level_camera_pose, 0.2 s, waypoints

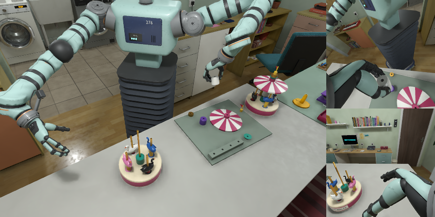R -312 510 422, 68 70 23, 30 2 -95, 81, tips 13 -10 103, 18 89 104, 3 90 105. L 240 448 734, 33 94 14, 94 -30 -17, 26, tips 12 -20 104, 20 -58 105, 5 -60 105. Base. Camera 711, 2 65 76, 100 -2 0
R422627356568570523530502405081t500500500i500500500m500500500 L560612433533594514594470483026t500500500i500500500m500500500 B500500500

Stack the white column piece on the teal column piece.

R422628355 L550611424533593515594467496011t501490498i499506499m500503499
